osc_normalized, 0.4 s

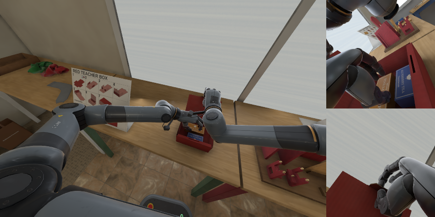R 621 -120 180, 73 0 -68, 68 -14 72, 0, tips 18 39 107, 25 55 109, 6 45 63, -14 43 56. L 498 -87 54, 7 -42 -90, -13 90 -43, 34, tips 17 -22 123, 26 -73 125, 6 -73 125, -13 -40 67. Base. Head 11 46. Camera 128 16 563, 68 14 -72, 20 -98 0

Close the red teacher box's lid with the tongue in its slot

[0.039, -0.030, 0.000, 0.013, 0.080, -0.008, 1.00, 0.000, -0.039, 0.005, 0.004, 0.036, -0.001, 0.000, -0.003, 0.010, -0.001, -0.001, 0.010, 0.000, 0.000, 0.000, 0.000, 0.000, 0.000, 0.07, 0.000, 0.000, 0.000, 0.000, 0.000, 0.000, 0.000, 0.000, 0.000, 0.000, 0.000, 0.000, 0.000, 0.000, 0.000, 0.000, 0.000]
